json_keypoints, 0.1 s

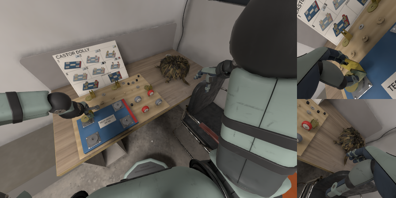R 421 -353 251, 0 0 -100, 100 0 0, 81, tips 13 -10 103, 18 89 104, 3 90 105, -11 90 102. L 485 257 92, -1 2 -100, -94 -33 0, 29, tips 13 -19 104, 20 -60 105, 5 -60 105, -8 -36 47. Base. Camera 127 -17 594, 60 -14 -79, -22 -97 0
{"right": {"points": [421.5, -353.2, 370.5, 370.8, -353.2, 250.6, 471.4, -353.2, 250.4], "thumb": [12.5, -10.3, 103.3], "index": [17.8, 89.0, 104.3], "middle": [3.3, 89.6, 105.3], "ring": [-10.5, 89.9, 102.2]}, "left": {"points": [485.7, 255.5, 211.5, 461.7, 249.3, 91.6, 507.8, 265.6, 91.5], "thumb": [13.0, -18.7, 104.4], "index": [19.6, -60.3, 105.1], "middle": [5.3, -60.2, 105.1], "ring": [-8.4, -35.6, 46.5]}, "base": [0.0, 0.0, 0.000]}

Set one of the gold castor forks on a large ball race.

{"right": {"points": [420.9, -353.2, 370.7, 370.4, -353.1, 250.8, 471.0, -353.1, 250.7]}, "left": {"points": [484.7, 256.3, 200.8, 467.8, 252.5, 80.8, 499.8, 263.8, 80.7], "thumb": [16.2, -48.9, 92.7], "index": [17.9, -43.9, 100.3], "middle": [4.2, -45.0, 99.3], "ring": [-8.3, -35.6, 46.4]}}
